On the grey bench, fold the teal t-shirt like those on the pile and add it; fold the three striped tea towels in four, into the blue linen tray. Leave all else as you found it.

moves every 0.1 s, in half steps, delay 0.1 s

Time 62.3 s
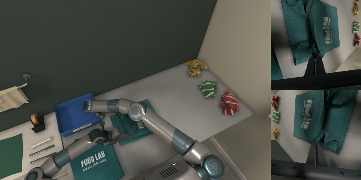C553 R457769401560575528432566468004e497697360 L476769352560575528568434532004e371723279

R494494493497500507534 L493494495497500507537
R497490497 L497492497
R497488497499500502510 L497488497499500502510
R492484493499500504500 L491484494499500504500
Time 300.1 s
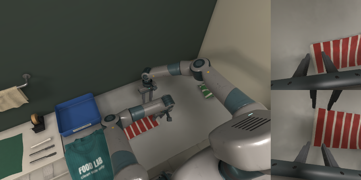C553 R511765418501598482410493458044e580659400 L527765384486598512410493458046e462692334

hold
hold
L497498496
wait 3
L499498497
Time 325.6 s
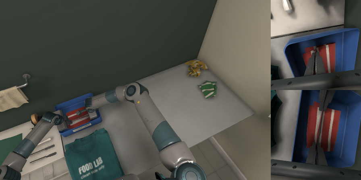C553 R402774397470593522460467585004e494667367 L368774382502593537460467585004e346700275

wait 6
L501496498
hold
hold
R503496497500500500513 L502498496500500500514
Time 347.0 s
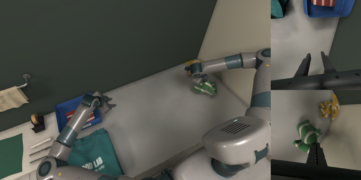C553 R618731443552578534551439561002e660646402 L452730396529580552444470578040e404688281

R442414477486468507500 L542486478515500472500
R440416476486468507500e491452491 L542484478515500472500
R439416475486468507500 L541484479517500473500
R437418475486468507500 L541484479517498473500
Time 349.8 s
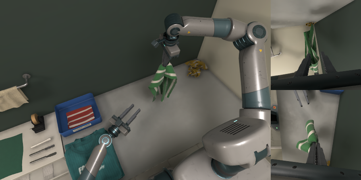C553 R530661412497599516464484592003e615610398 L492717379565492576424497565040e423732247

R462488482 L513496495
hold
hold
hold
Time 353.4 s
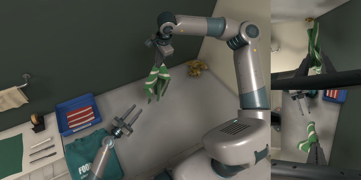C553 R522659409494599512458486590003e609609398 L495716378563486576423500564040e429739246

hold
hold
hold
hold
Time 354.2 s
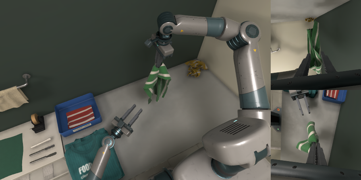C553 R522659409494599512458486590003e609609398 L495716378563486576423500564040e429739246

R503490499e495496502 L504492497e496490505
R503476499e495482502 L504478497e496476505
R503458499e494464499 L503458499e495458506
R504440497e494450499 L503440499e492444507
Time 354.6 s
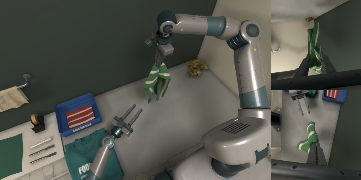C553 R522657409494599512458486590003e609608398 L495715378563486576423500564040e428738246

R504432497e495444497 L503432499e492438507
R504436497e494444499 L503436499e495440506
R504442497e496446500 L503442499e498444504
R503444499e495448502 L503444499e501446503
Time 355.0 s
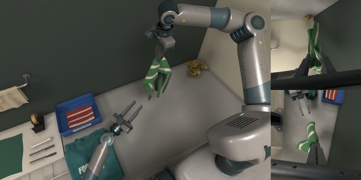C553 R522647409494599512458486590003e609599397 L495705378563486576423500564040e427728247

R503444499e495448502 L503444499e503448504
R503450499e496450503 L503448499e506452501
R504462497e497458505 L504462497e512462499
Le511478501
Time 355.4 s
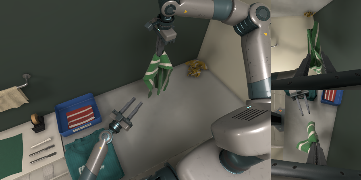C553 R522639409494599512458486590003e609590397 L495696378563486576423500564040e427719247

hold
hold
hold
hold
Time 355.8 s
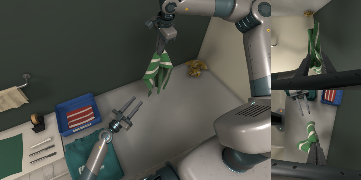C553 R522637409494599512458486590003e609587398 L495695378563486576423500564040e428717246

R504492497500504500500 L504498502
R504484497500508500500 L507500508502496501500
R503474495500514500500 L511504514505494503500
R503468495500518500500 L515508520507490503500
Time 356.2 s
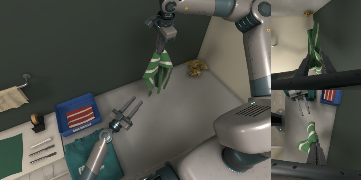C553 R522636409495599512460487591003e609586398 L495695379563486577423499563040e428717246

R501464494500522500500 L516510523507490503500
R503462495500524500500 L518510524507488503500
R501460494500524500500 L518510524509488504500
R501458494500524500500 L518510524509488504500
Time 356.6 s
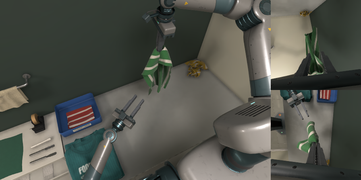C553 R521631408496599513471487595003e607583395 L497697383559483579419495559040e432720249

R501460494500524500500 L518510524509490504500
R503460495502524501500 L518510524507490503500
R503460495502524501500 L518510524507490503500
R503460495500524500500 L518510524507488503500
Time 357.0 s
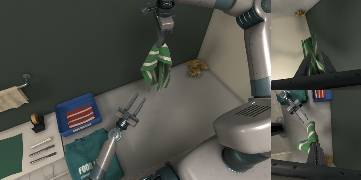C553 R521625407498599513484486598003e605579393 L500699387554481582416491554040e437725251

R502460492500524500500 L517510526509488504500
R501460494500526500500 L517510526509488504500
R502460492500526500500e482470474 L517510526510488502500
R501460494500524500500e481466469 L518510524510488502500
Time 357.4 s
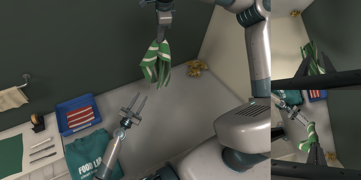C553 R521618407500599513498487599003e603576390 L502701391549478584413487547040e443730254

R502460492502524501500e483464465 L518510524507488503500
R503462493502524501500e482466467 L517510521507488503500
R503466495502520501500 L513508519507490503500
R500474496500516500500 L510506516505492503500
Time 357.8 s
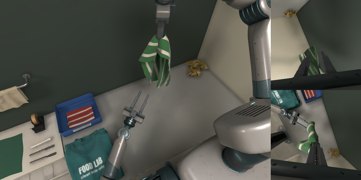C553 R521612406502599514512486598003e601570384 L505702395544474586410483541040e451735256

R501482498 L506504510
hold
hold
hold
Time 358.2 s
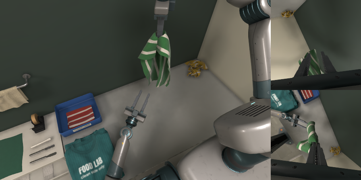C553 R521610406502599513517486598003e599568382 L505703397542473587409482538040e457738257

hold
hold
hold
hold
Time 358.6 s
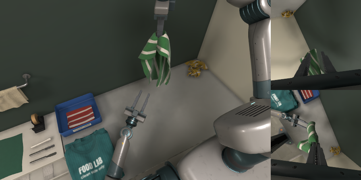C553 R521610406502599513517486598003e599568382 L505703397542473587409482538040e457738257

hold
hold
hold
hold
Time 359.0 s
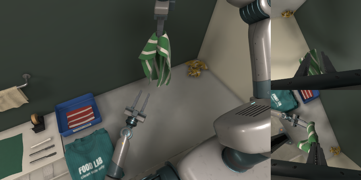C553 R521610406502599513517486598003e599568382 L505703397542473587409482538040e457738257

hold
hold
hold
hold
hold
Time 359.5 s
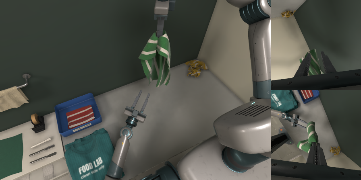C553 R521610406502599513517486598003e599568382 L505703397542473587409482538040e457738257

hold
hold
hold
L506494507
L508492517500500500497
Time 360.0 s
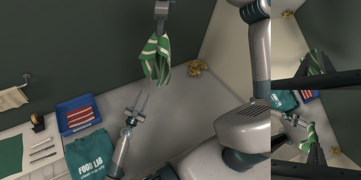C553 R521610406502599513517486598003e599568382 L505703397542473587409482538040e457738257

L512488530
L515486543
L519484549
L521482550500500500494
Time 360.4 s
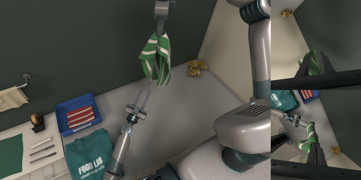C553 R521610406502599513517486598003e599568382 L507702402542473587409482538037e456737262

L523482549
L524482547
L523484540
L519488531
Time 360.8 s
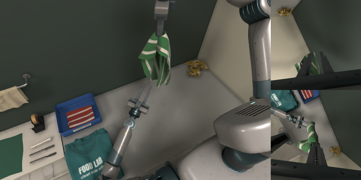C553 R521610406502599513517486598003e599568382 L511699410542473587409482538031e453734272

L511492519
hold
hold
L501498498500500500483
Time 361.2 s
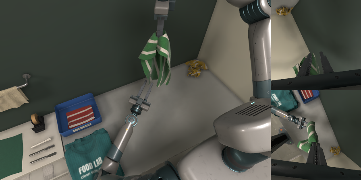C553 R521610406502599513517486598003e599568382 L512698414542473587409482538031e451732278

hold
hold
hold
hold
L504498497502500501486
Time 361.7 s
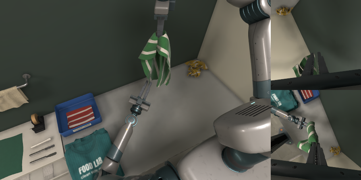C553 R521610406502599513517486598003e599568382 L512698414542473587409482538014e451732278

hold
hold
hold
hold
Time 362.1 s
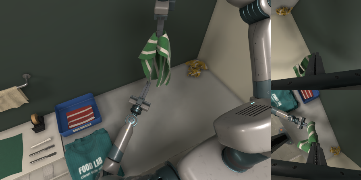C553 R521610406502599513517486598003e599568382 L512698414542473587409481538002e453733278

hold
hold
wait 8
Le501500503
Le500498504
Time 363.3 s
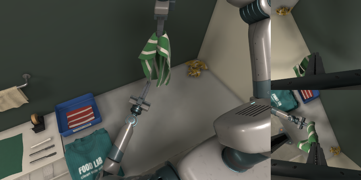C553 R521610406502599513517486598003e599568382 L512698413542473586409481538002e453733278

hold
hold
hold
hold
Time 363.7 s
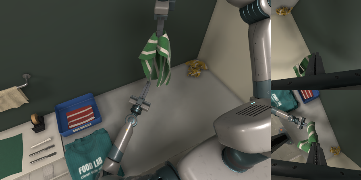C553 R521610406502599513517486598003e599568382 L512698413542473587409481538002e453733278

hold
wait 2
R513506502499500502500 L494492495494502504500e495496497
R523514507500498504500 L484484488489502510500e493498492
R540526514500498509500 L470474479481504517500e488496488
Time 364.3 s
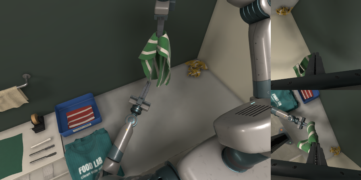C553 R521610406502599513517487598003e600568382 L512698413542473586410481539002e453733278

R552536520498496513500 L455468474470504526500e477490487
R559544521497496516500 L439460469460502532500
R559550521497494516500 L426456469456498537500
R551554518499494517500 L423454470459498536500
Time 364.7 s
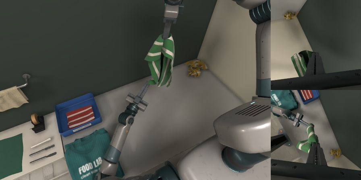C553 R529616409495599513515488598003e611571386 L509693409550487586414476546002e451733276

R541556515499494517500 L443456471463502531500
R534558512499494517500 L456452471467506528500
R529560509497494516500 L464450470468506529500
R522562504498494519500e565548522 L465446466468508529500
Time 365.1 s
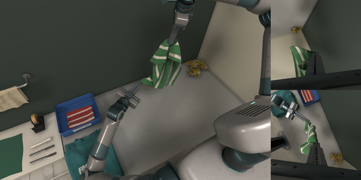C553 R535626412485598512513490599003e626578391 L499686405550514586419471552002e438722280

R519566502498494519500 L465440466468508529500
R515570501497494521500 L466434464468508529500
R513574500497492521500 L466432464468508529500
R511578501497492521500 L466428464468506529500e433354557
